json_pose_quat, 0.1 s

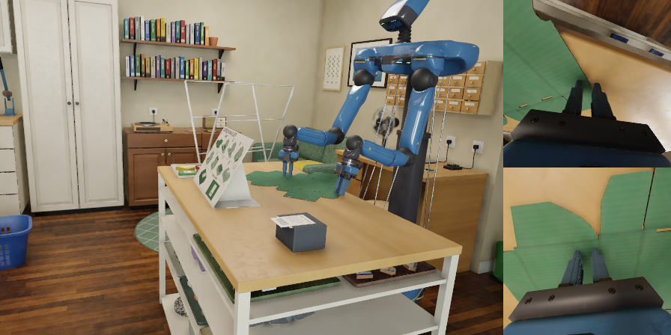R 568 -133 845, 0 0 -100, -75 67 0, 20. L 493 228 848, 26 3 -97, -12 99 0, 20. Base. Camera 1486 1577 1309, -38 -90 -22, -93 38 5
{"right": {"position": [0.568, -0.133, 0.845], "rotation": [0.001, 0.409, -0.913, 0.000], "gripper": 0.020}, "left": {"position": [0.493, 0.228, 0.848], "rotation": [0.130, -0.062, 0.990, 0.007], "gripper": 0.020}, "base": [0.000, 0.000, 0.000]}

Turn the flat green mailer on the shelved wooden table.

{"right": {"position": [0.577, -0.130, 0.842], "rotation": [0.001, 0.440, -0.898, 0.000]}, "left": {"position": [0.475, 0.225, 0.842], "rotation": [0.123, -0.092, 0.988, 0.011]}}
